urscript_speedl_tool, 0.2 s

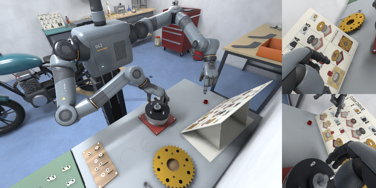R 59 517 522, 3 100 0, 99 -3 -14, 63, tips 17 7 124, 27 86 125, 6 87 125, -13 40 67. L 339 485 608, -1 100 0, 3 0 100, 71, tips 17 13 122, 29 -105 124, 6 -44 75, -13 -40 66. Base. Camera 668, -4 66 75, 100 6 0

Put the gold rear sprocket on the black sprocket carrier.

speedl(in_tool([-0.001, 0.002, -0.076, 0.00, 0.00, 0.00]), a=5) # right
rq_move(90) # right
set_thumb([0.000, 0.000, 0.000]) # right
set_index([0.000, 0.000, 0.000]) # right
set_middle([0.000, 0.000, 0.000]) # right
set_ring([0.000, 0.000, 0.000]) # right
speedl(in_tool([0.000, 0.000, 0.000, 0.00, 0.00, 0.00]), a=5) # left
rq_move(66) # left
set_thumb([0.000, 0.000, 0.000]) # left
set_index([0.000, 0.000, 0.000]) # left
set_middle([0.000, 0.000, 0.000]) # left
set_ring([0.000, 0.000, 0.000]) # left
set_base([0.000, 0.000, 0.00])
